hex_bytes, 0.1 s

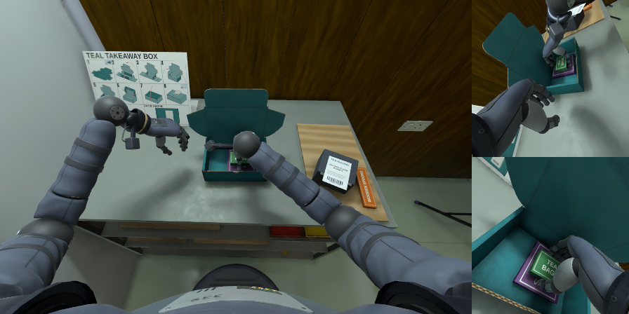R 13 589 428, 0 100 -1, 0 1 100, 50, tips 15 11 124, 21 75 125, 4 76 125, -12 76 122, -27 90 109. L -200 504 397, 0 100 0, -88 0 -47, 30, tips 15 -24 124, 21 -69 126, 4 -69 125, -12 -69 121, -27 -71 109. Base. Head 0 54. Camera 1437, 0 81 59, 100 0 0

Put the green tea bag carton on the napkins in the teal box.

80380382C800800800A2A7FE7B48088018268077FF81A80780781180A800800800800800800800800800AF0800800800800800800800800800800800800800800800800800800800800
